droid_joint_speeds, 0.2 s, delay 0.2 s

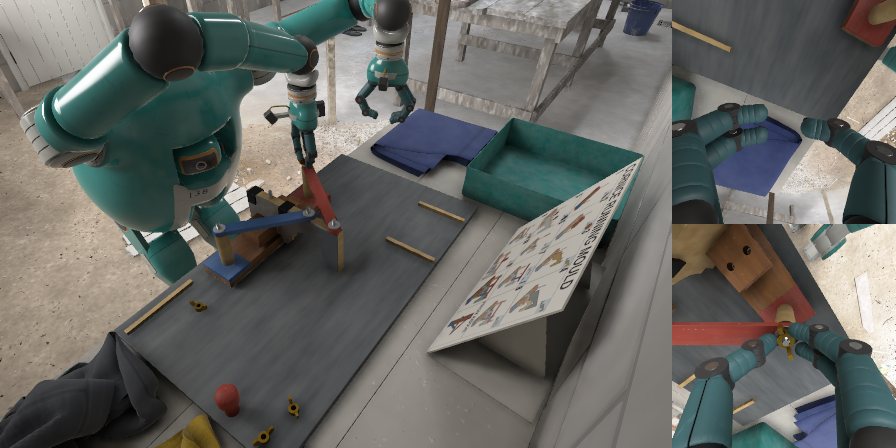R joints 154 22 -97 99 -55 66 131, 327 137 149, 0 -1 -100, -83 56 0, 14, tips 0 -16 145, 12 12 145, -12 19 147. L joints 113 96 -65 117 -69 98 -109, 428 305 204, 0 -1 -100, -94 -35 1, 28, tips 0 24 129, 12 -22 131, -12 -22 131. Torso joints 376. Base. Camera 870 -473 686, -45 59 -67, 81 59 -2

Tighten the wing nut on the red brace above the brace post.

[0.00, 0.00, 0.00, 0.00, 0.00, 0.00, 0.00, 0.66, 0.000, 0.000, 0.000, 0.000, -0.020, 0.001, 0.000, -0.007, 0.000, 0.00, 0.00, 0.00, 0.00, 0.00, 0.00, 0.00, 0.77, 0.000, 0.000, 0.000, 0.000, 0.000, 0.000, 0.000, 0.000, 0.000, 0.000, 0.000, 0.000, 0.00]
